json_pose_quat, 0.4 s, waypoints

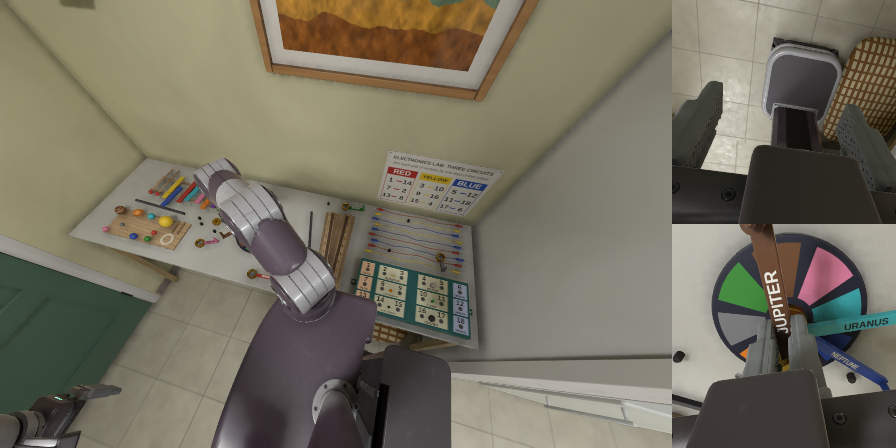R 472 -441 120, 0 1 -100, 79 -61 0, 13. L 424 159 312, 0 0 -100, 0 -100 0, 94. Base. Head -75 58. Camera -38 -68 923, 14 -51 -85, -97 -26 0
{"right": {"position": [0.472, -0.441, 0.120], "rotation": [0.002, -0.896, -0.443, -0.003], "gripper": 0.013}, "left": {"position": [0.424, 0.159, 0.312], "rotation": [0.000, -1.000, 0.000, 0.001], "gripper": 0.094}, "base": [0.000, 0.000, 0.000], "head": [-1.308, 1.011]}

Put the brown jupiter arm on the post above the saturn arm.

{"right": {"position": [0.470, -0.442, 0.093], "rotation": [0.000, -0.897, -0.442, -0.002], "gripper": 0.000}, "left": {"position": [0.423, 0.159, 0.312]}}
